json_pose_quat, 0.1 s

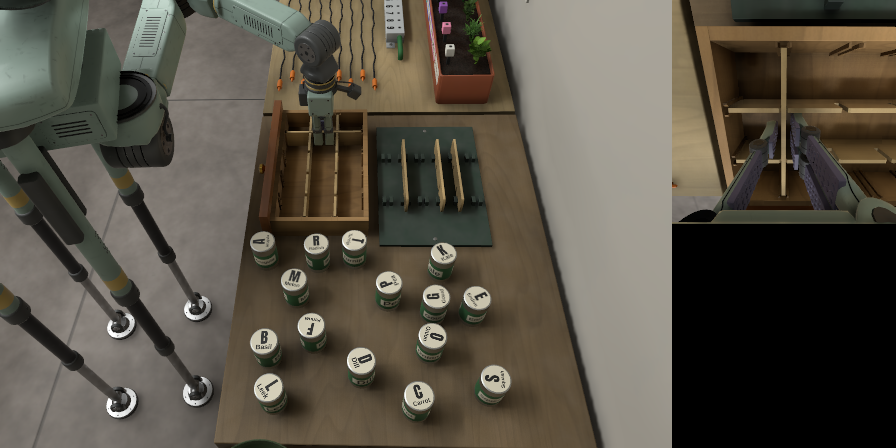R 594 98 43, 0 0 -100, -22 -98 0, 16. Base. Camera 481 -780 930, 8 57 -82, 98 -19 -3
{"arm": {"position": [0.594, 0.098, 0.043], "rotation": [0.001, -0.994, 0.109, -0.001], "gripper": 0.016}, "base": [0.000, 0.000, 0.000]}

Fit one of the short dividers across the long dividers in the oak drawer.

{"arm": {"gripper": 0.019}}
